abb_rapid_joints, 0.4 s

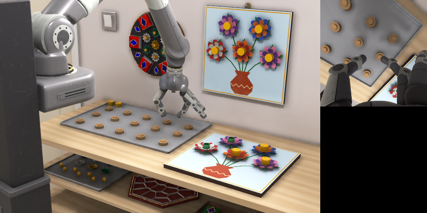R joints -4 52 -4 99 20 30 19, 641 53 899, 10 15 -98, 67 -75 -5, 40, tips 0 -33 176, 30 122 159, 0 30 178, -30 125 157. Torso joints 903. Base. Camera -680 -1134 1527, 69 65 -32, 69 -72 1
MoveAbsJ [-4.1,52.1,-3.8,99.0,19.8,29.6,18.5], vmax, fine, tool0;
g_MoveTo 39.5;
Set_thumb [0.0,-32.6,175.8];
Set_index [30.3,122.1,159.3];
Set_middle [0.0,30.2,177.7];
Set_ring [-30.3,124.6,156.9];
Set_torso [903.1];
Set_base [0.0,0.0,0.0];

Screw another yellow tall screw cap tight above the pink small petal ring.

MoveAbsJ [-3.8,53.9,7.8,96.0,4.9,25.4,-8.0], vmax, fine, tool0;
g_MoveTo 39.9;
Set_thumb [0.0,-32.3,175.3];
Set_index [30.3,125.5,155.9];
Set_middle [0.0,30.4,177.4];
Set_ring [-30.3,124.8,157.4];
